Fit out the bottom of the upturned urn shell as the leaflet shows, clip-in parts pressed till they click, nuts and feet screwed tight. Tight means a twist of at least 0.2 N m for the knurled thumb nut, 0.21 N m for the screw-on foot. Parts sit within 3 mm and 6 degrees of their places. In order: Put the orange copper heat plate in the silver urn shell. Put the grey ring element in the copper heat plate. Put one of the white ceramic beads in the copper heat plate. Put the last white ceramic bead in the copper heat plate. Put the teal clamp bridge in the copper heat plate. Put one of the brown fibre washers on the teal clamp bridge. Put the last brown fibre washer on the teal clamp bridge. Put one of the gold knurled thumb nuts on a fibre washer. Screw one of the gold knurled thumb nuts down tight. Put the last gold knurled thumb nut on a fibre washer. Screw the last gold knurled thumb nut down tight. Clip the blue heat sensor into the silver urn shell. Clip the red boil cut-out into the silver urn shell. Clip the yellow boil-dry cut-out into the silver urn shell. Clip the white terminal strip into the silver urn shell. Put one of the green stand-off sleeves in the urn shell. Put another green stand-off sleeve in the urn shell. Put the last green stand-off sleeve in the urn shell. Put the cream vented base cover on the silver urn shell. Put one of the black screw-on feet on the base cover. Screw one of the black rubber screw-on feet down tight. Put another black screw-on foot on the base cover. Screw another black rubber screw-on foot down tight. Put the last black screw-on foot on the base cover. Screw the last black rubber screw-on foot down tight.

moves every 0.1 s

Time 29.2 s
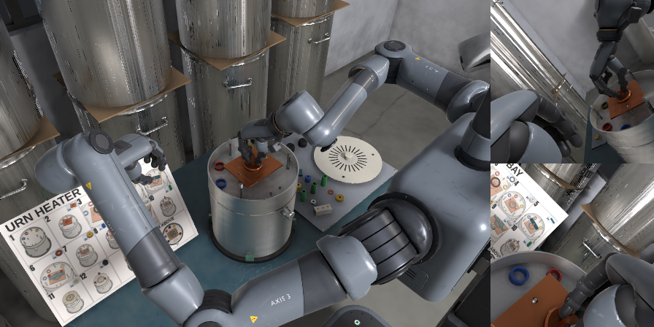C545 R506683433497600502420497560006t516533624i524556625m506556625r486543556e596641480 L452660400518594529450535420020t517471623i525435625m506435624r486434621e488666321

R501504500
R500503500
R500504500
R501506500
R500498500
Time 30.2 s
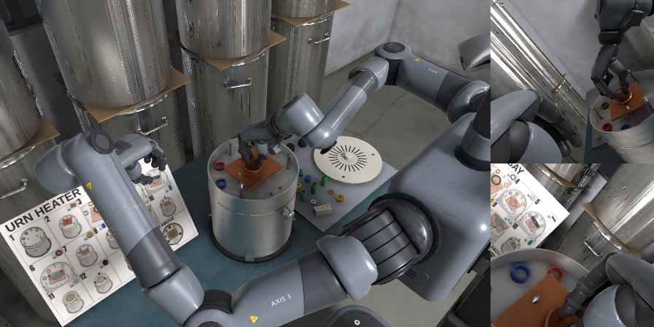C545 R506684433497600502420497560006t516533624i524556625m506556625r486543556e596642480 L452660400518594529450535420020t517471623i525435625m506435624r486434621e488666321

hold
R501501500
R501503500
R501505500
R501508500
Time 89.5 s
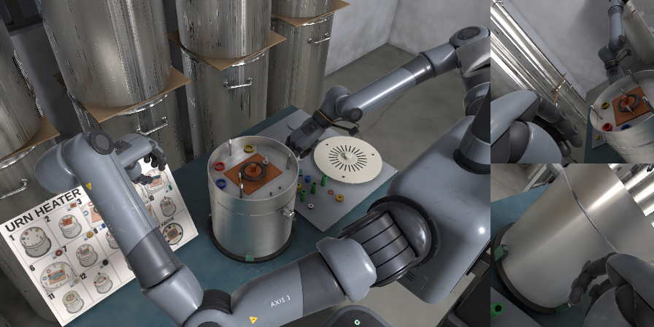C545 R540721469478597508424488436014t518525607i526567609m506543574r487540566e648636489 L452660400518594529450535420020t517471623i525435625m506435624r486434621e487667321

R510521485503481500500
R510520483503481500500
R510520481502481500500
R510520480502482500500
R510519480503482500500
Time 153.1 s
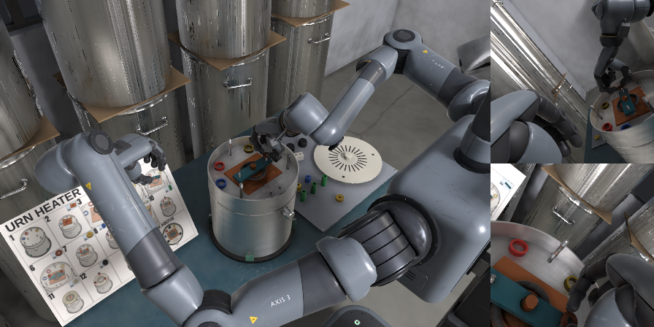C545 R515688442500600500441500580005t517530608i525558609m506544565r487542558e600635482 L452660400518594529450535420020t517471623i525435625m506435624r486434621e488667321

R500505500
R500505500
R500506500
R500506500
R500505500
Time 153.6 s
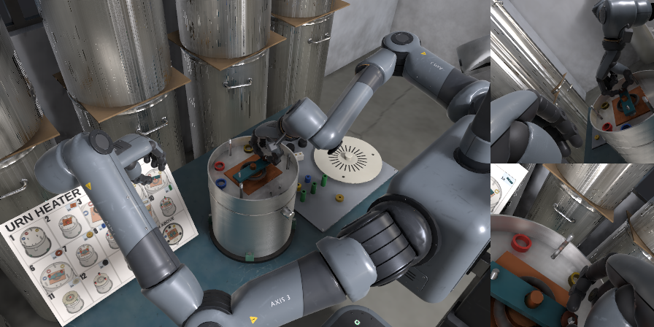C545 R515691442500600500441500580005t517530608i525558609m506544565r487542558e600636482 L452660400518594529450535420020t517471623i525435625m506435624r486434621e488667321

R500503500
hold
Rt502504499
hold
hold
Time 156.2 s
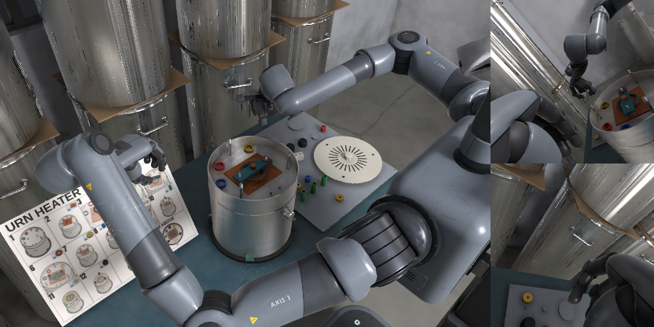C545 R512694487500600499486501599015t518524607i526568609m506544574r487540567e605638485 L452660400518594529450535420020t517471623i525435625m506435624r486434621e488667321

R504537537501515500500
R506539534501516500500
R507541530501516501500
R508545525501516501500e494519494
R511547521501516500500
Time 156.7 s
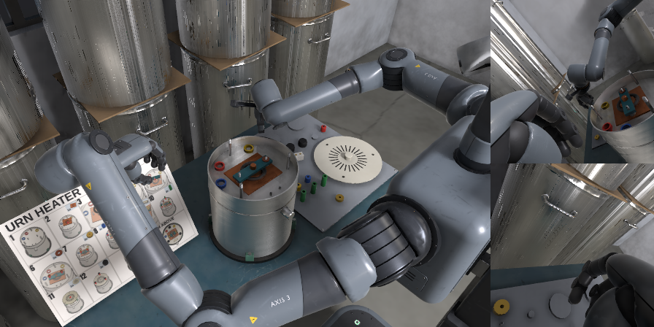C545 R515716505500600500517500599015t518524607i526568609m506544574r487540567e602649483 L452660400518594529450535420020t517471623i525435625m506435624r486434621e488667321

R513546515501516500500
R514546509500515501500
R512538506500512501500
R509526503501508500500
R505513500501504500500
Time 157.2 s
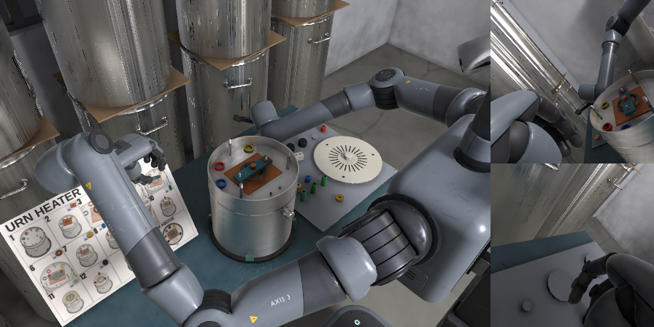C545 R522738510500600500541500591015t518524607i526568609m506544574r487540567e599661478 L452660400518594529450535420020t517471623i525435625m506435624r486434621e488667321

R502505499
hold
hold
R500500500
R500506498
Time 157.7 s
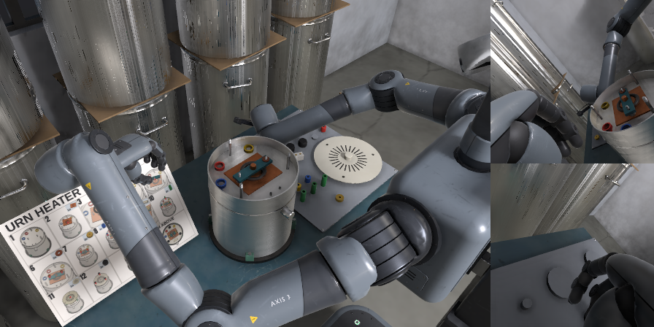C545 R522740510500600500542500591015t518524607i526568609m506544574r487540567e599662478 L452660400518594529450535420020t517471623i525435625m506435624r486434621e488667321

R499512496
R498516495e494504494
R498517496
R499516497
R501515499
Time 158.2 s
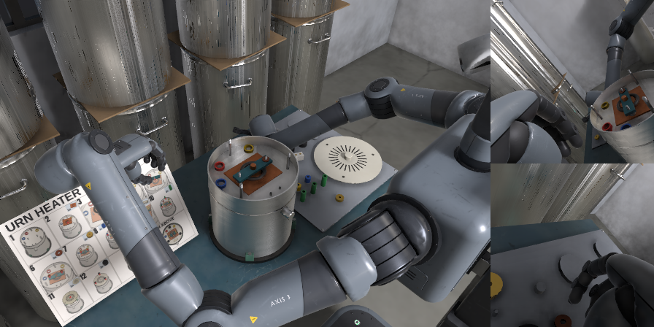C545 R521748508500600500542500591015t518524607i526568609m506544574r487540567e596665475 L452660400518594529450535420020t517471623i525435625m506435624r486434621e488667321

R501513500
R500510500
R500505500
hold
hold
R500500500t500503500i500497500
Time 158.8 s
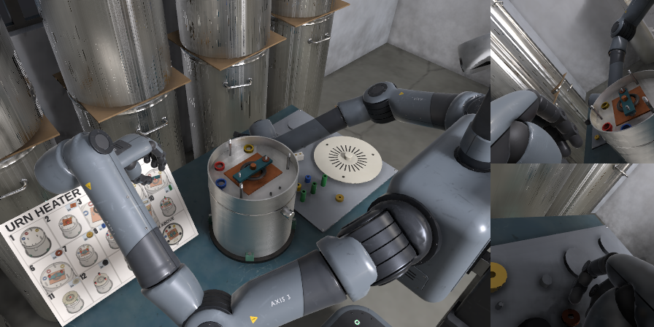C545 R522752507500600500542500591015t518524607i526568609m506544574r487540567e595668473 L452660400518594529450535420020t517471623i525435625m506435624r486434621e488667321

Rt500505500i500495500
hold
Ri500495500
Rt500502500i500495500
hold
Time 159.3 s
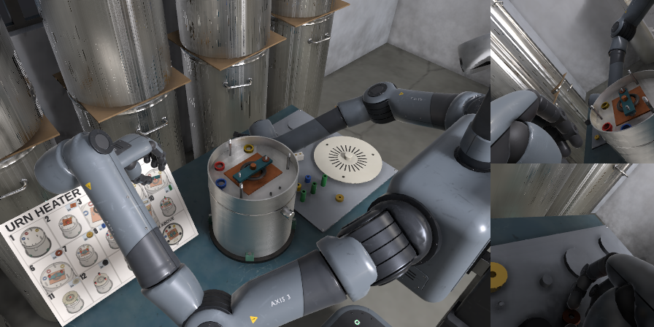C545 R522752507500600500542500591007t518529608i525561609m506544574r487540567e595668473 L452660400518594529450535420020t517471623i525435625m506435624r486434621e488667321

Rt500499500i500499500
Rt500500499i500499499m500500499r500500499
Rm500500497r500500497
Rt500502499i500497499
Rm500500497r500500497
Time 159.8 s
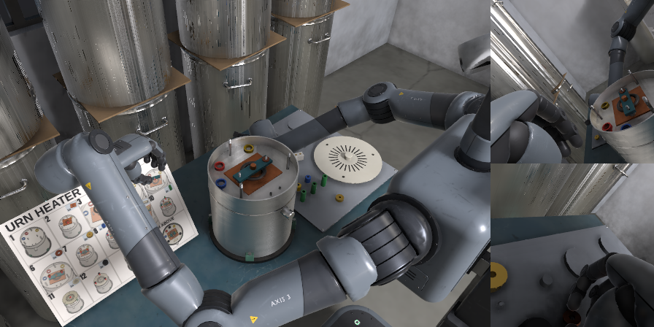C545 R522752507500600500542500591006t518529607i525559609m506544572r487540564e595668473 L452660400518594529450535420020t517471623i525435625m506435624r486434621e488667321

Rm500500497r500501498
Rr500501498
Rt500501500
R500500501500498500500
R499500501500495500500r500500499
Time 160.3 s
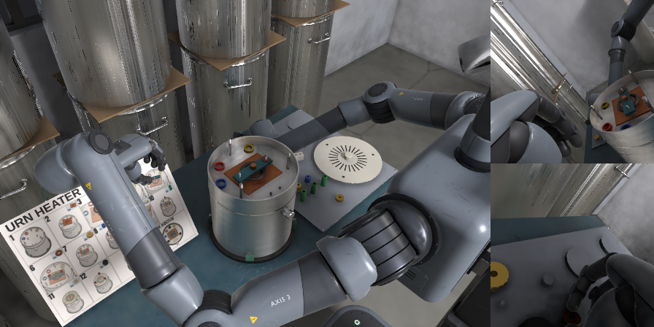C545 R521752508500600500539500592005t517530607i525559609m506544569r487541562e595668473 L452660400518594529450535420020t517471623i525435625m506435624r486434621e488667321

R497500502500491500500
R496500503500489500500
R496500502500488500500t500502500i500497499
R497500502500489500500
R497500501500491500500
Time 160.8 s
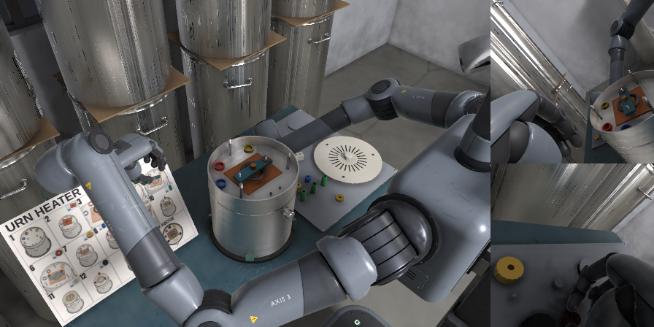C545 R519752509500600500520500598005t517530608i525559609m506544569r487541561e598667475 L452660400518594529450535420020t517471623i525435625m506435624r486434621e488667321

R498500501500495500500i500498499
R499500501500498500500t500501500i500499500
Rt500499500i500501500
Rt500498500i500502500
Rt500497500i500503500
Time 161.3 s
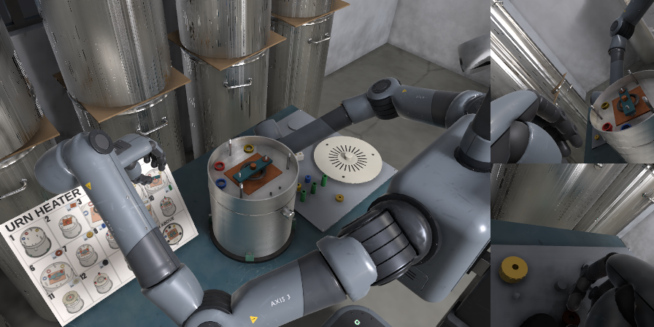C545 R519752509500600500517500599007t517528608i525560609m506544569r487541561e598667476 L452660400518594529450535420020t517471623i525435625m506435624r486434621e488667321

Rt500496500i500505500m500500501r500500501
Rt500495500i501508499m500500503r500500503
Rt501497500i501506500m500500504r500499504
Rm500500504r500499504
Ri500501500
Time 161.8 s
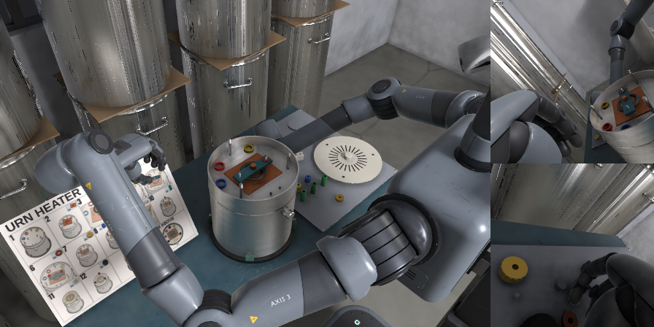C545 R519752509500600500517500599015t518524608i526568609m506544574r487540566e598667476 L452660400518594529450535420020t517471623i525435625m506435624r486434621e488667321

Rt500501500m500500502
hold
Rr500500501
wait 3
R501500500
R501501500
hold
Rt500505500i500495500
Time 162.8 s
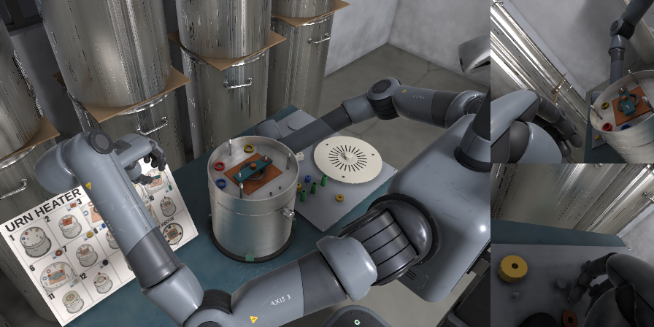C545 R519753509500600500517500599015t518525608i526568609m506544575r487540567e598667476 L452660400518594529450535420020t517471623i525435625m506435624r486434621e488667321

hold
hold
Ri500495500
Rt500501500i500495500
Rt500501500i500495500
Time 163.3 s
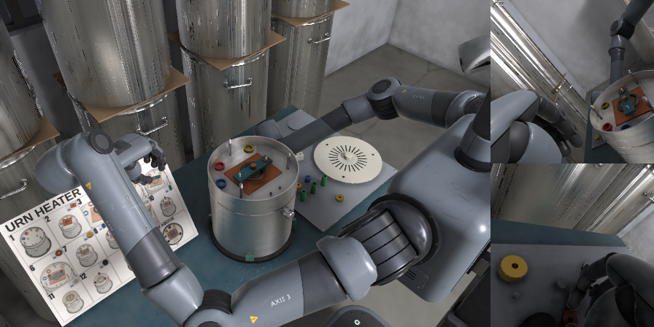C545 R519753509500600500517500599005t518530608i525559609m506544575r487540567e598667476 L452660400518594529450535420020t517471623i525435625m506435624r486434621e488667321

Rt500502500i500495500
Rt500499500i500499500
R500501500t500501499i500498499m500500499r500500499
Rt500503498i500497498m500500497r500500497
hold
Rt501505498i500496498m500500497r500500497
R501501500m500500497r500500497
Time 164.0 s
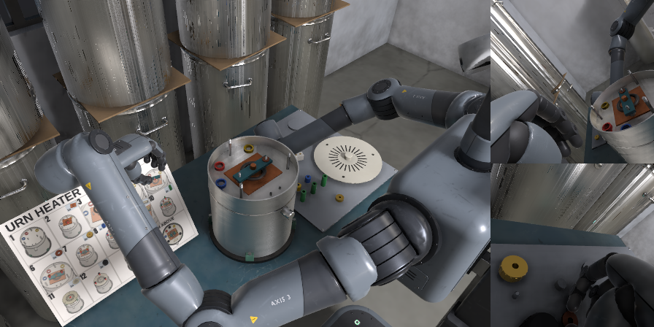C545 R519753509500600500517500599005t517529608i525558609m506544572r487540564e598667476 L452660400518594529450535420020t517471623i525435625m506435624r486434621e488667321

Rm500500497r500500497
Rm500500497r500500497
R500502500
Rm500500497r500501498
hold
hold
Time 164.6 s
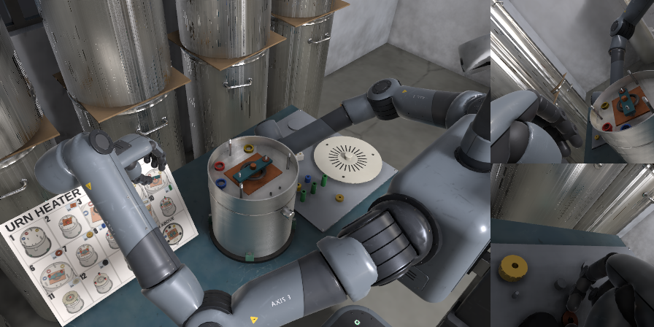C545 R519753509500600500517500599005t517530607i525558609m506544566r487541559e598667476 L452660400518594529450535420020t517471623i525435625m506435624r486434621e488667321

R500493500m500501498r500501499
R500485500
R499479501500499501500
R497476501500498500500
R493467501500495500500
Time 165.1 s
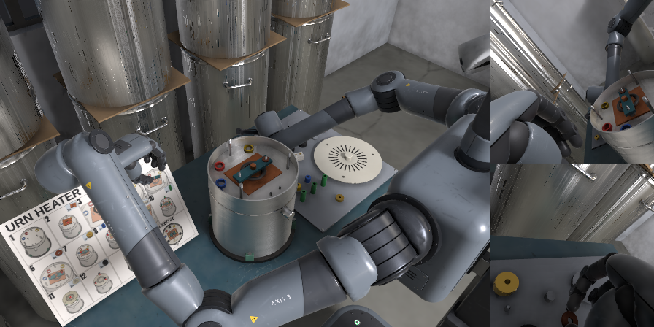C545 R518743509500600500515500599006t517530607i525558609m506545565r487542558e601663479 L452660400518594529450535420020t517471623i525435625m506435624r486434621e488667321

R489459501499492500500e503477509
R486452500499489500500e503473509
R487449497500489500500e504472509
R490449491500489500500e505475508
R493450485500488499500e508475507
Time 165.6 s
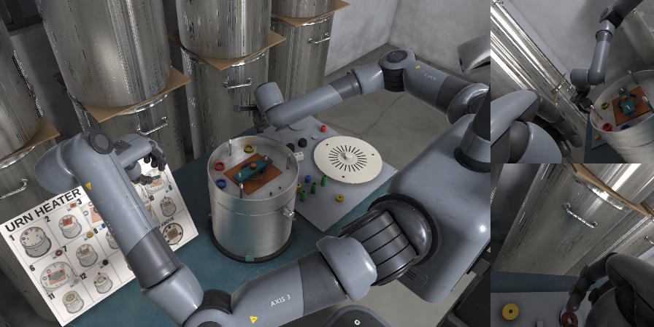C545 R512716507500600500494500600006t517530607i525558609m506545565r487542558e604649483 L452660400518594529450535420020t517471623i525435625m506435624r486434621e488667321

R496451480500488500500e508475507
R498453476499489500500e508477506
R498453474499489500500e508478504 Le500499500
R499455473499489499500e506479502
R499457471500489499500e503478500
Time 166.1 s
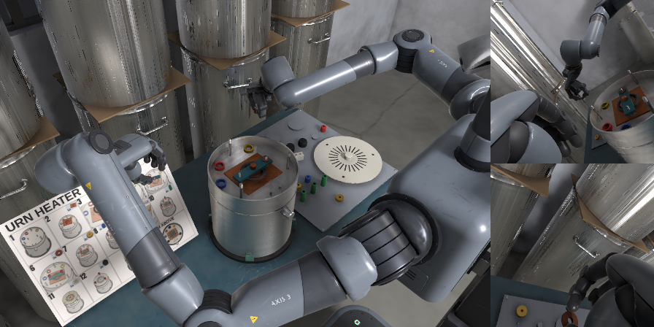C545 R511690493500600500473500596006t517530607i525558609m506545565r487542558e608637486 L452660400518594529450535420020t517471623i525435625m506435624r486434621e488667321

R497458468500489500500
R495464462499488500500
R494470457499487499500
R492479453500487499500
R490487450500488500500
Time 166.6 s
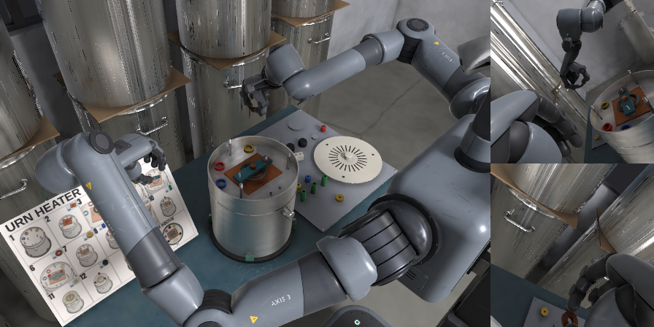C545 R507674470500600501451500587006t517530607i525558609m506545565r487542558e606628484 L452660400518594529450535420020t517471623i525435625m506435624r486434621e488667321

R489494448500488500500e480495490
R488499448499489500500e479496489
R489502448499489500500e477498487
R489502449500489500500
R489502449500489500500
